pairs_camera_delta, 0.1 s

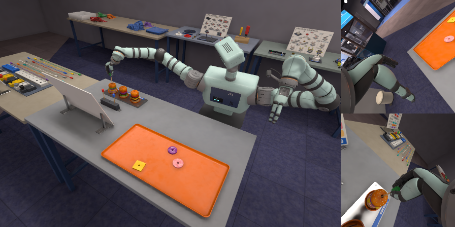R -438 -287 1367, -8 81 59, -84 -37 40, 8, tips 13 29 104, 18 49 106, 4 50 105. L 420 0 773, -4 79 61, 45 -53 72, 81, tips 13 10 103, 18 -89 104, 3 -90 105. Base. Camera 782, 4 -79 -61

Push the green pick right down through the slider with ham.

R: position x=-1 y=+5 z=+3 grip=-8 thumb thumb_x=+1 thumb_y=+12 thumb_z=-4 index index_x=-1 index_y=-9 index_z=-3 middle middle_x=+1 middle_y=-3 middle_z=-1 | L: position x=+0 y=+0 z=+0 | base forward=+0 left=+0 turn_left=+0.0
